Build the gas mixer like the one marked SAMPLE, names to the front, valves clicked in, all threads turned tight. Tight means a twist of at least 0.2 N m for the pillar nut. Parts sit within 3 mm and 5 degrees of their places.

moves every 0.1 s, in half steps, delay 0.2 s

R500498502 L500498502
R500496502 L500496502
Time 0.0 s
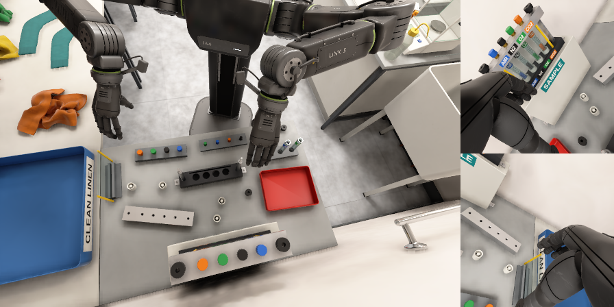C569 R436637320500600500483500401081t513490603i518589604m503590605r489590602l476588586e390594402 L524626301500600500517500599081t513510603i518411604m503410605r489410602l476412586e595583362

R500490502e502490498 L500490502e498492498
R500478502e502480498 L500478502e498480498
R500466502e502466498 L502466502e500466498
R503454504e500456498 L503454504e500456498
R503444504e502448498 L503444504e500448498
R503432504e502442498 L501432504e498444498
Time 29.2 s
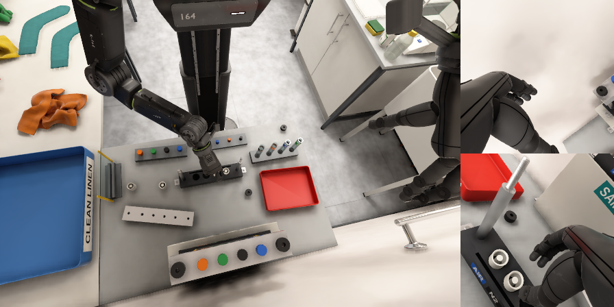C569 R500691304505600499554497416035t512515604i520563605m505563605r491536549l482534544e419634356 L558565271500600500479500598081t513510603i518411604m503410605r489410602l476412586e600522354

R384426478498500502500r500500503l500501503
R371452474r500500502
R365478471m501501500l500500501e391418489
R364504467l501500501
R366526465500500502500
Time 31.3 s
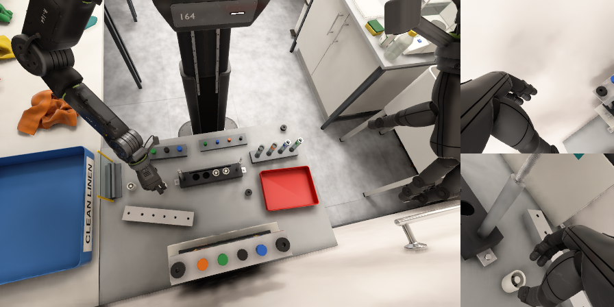C569 R450698291502600498553498415034t513516604i520562605m506563605r491534555l482533550e389615354 L558565271500600500479500598081t513510603i518411604m503410605r489410602l476412586e600522354

R500534502t500498501i500500501m500499501r500500501l500500501
R500520502
hold
hold
hold
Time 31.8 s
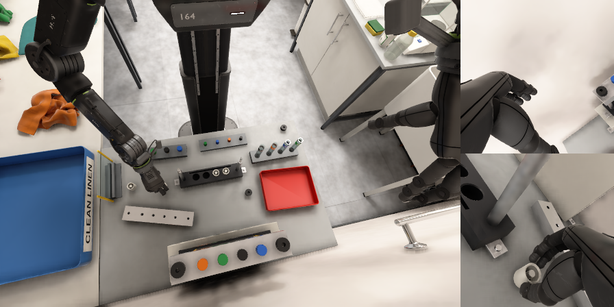C569 R450706291501600499554498416029t513519605i520560605m505561605r492534556l482533550e393619354 L558565271500600500479500598081t513510603i518411604m503410605r489410602l476412586e600522354

Rl500500499
hold
Rt500506500i500494500m500494500
hold
Rt500506500i500493500m500494500
Rt500501499i500497499
Rt501508498i500496499m500496499r500500499
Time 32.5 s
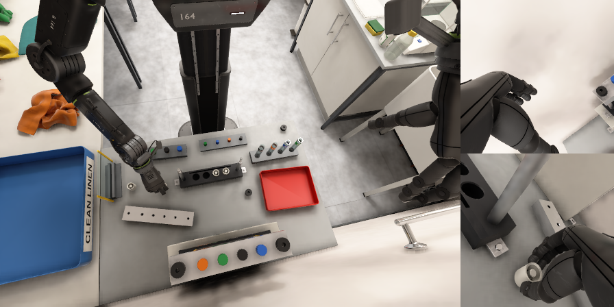C569 R450706291501600499554498416022t513522605i520556606m505556606r492534556l482533550e394619354 L558565271500600500479500598081t513510603i518411604m503410605r489410602l476412586e600522354

Rt501515496i499493498m500494497r500500497l501500498
Rt502521493i499491497m500492496
Rt502519494l501500498
R501488504i498490497m500491497r500500498l501500498
R501468506m499491496r500500498
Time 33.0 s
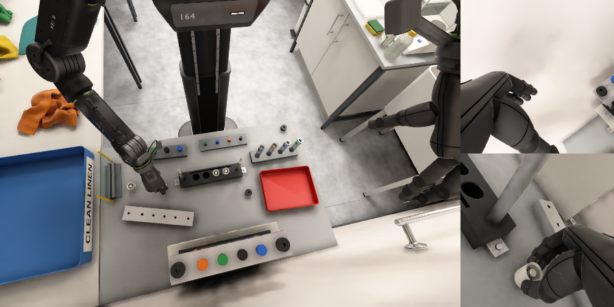C569 R450706291501600499554498416019t513524604i520555605m505555605r492534553l482533548e394619354 L558565271500600500479500598081t513510603i518411604m503410605r489410602l476412586e600522354

R503448522t501518494r500500498l500500498
R507434551
R522432582r500500498l500500498
R545436603
R573444603e505510566
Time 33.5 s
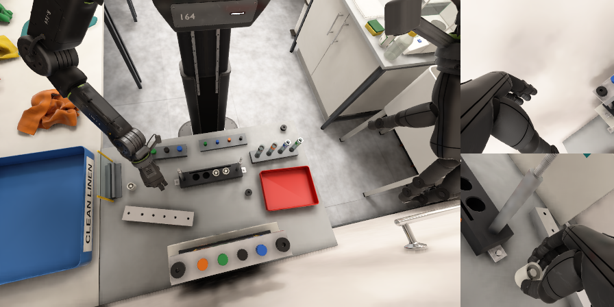C569 R451699295501600499554498416018t513524604i520555605m504554605r492534551l482533545e390617356 L558565271500600500479500598081t513510603i518411604m503410605r489410602l476412586e600522354

R600454591r500501498l500501499e532534558
R620460560e560552536
R632468522498502500500e582568509
R633476483
R626492452
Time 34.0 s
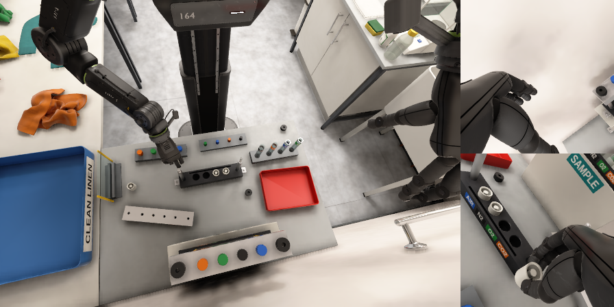C569 R467689312501600498554498416018t513524604i520555605m504554605r492534548l482534544e392619369 L558565271500600500479500598081t513510603i518411604m503410605r489410602l476412586e600522354

R605514441500500498500
R578540449
R548556467
R524560482
R509546495
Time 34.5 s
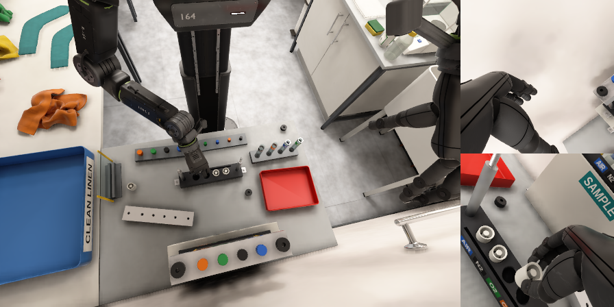C569 R489691303501600498553498415018t513524604i520555605m504554605r492534548l482534544e411632363 L558565271500600500479500598081t513510603i518411604m503410605r489410602l476412586e600522354

R502528500
Rt500518494i499489497m501492497r500501499l500501499
hold
hold
hold
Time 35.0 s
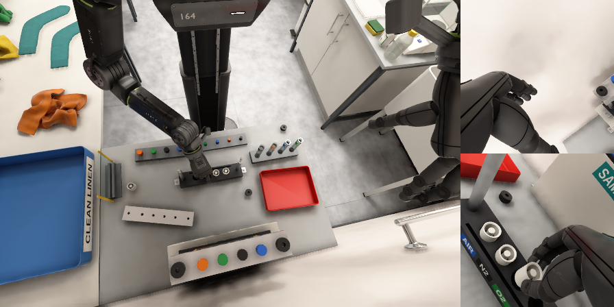C569 R492698302501600498553497415018t513524604i520555606m505554605r492535548l482534543e417634361 L558565271500600500479500598081t513510603i518411604m503410605r489410602l476412586e600522354

R498500502
R496504501502500498500
R496508501504500497500
R498510500
R498512502
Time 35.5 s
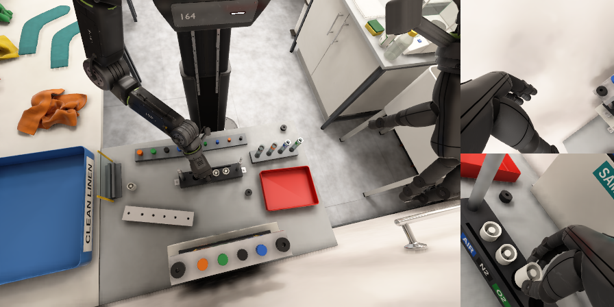C569 R491698302502600498553497415018t512523604i520554606m506555605r492535547l482535543e417634361 L558565271500600500479500598081t513510603i518411604m503410605r489410602l476412586e600522354

R500514502
R500514502
R498514502
R498514502
R498514502
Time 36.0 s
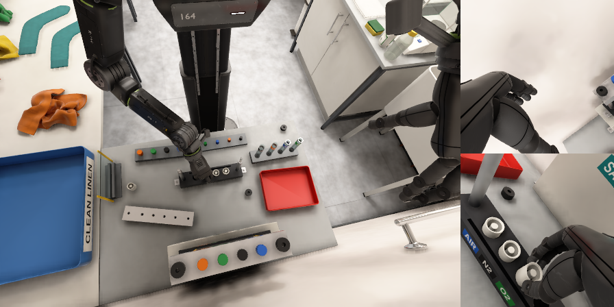C569 R491701302503600499553498415018t512524604i520554606m506555605r492535547l482535543e417634361 L558565271500600500479500598081t513510603i518411604m503410605r489410602l476412586e600522354

R498512502
Rt503518495m499491497r499501500
hold
hold
hold
